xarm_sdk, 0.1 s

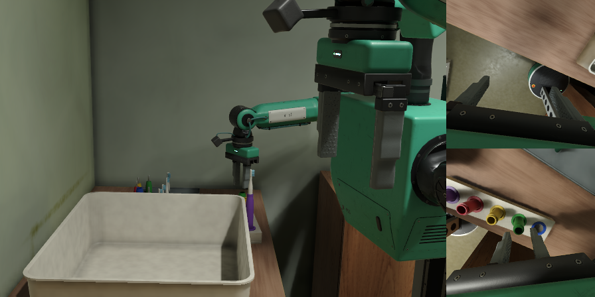R 244 -578 119, 0 0 -100, 41 -91 0, 34. L 431 488 474, 0 0 -100, 0 -100 0, 110. Base. Camera 685 968 606, -23 -95 -23, -97 23 2
right.set_servo_cartesian([244.5, -578.0, 119.4, -179.9, 0.3, 24.4])
right.set_gripper_position(266)
left.set_servo_cartesian([431.1, 488.2, 474.2, 180.0, 0.1, 0.0])
left.set_gripper_position(850)
base.move(0.0, 0.0, 0.0)

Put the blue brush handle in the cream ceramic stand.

right.set_servo_cartesian([281.9, -590.4, 148.8, -179.8, 0.3, 24.5])
left.set_servo_cartesian([431.3, 488.4, 474.1, 180.0, 0.1, 0.0])
base.move(-0.1, 0.0, 0.0)
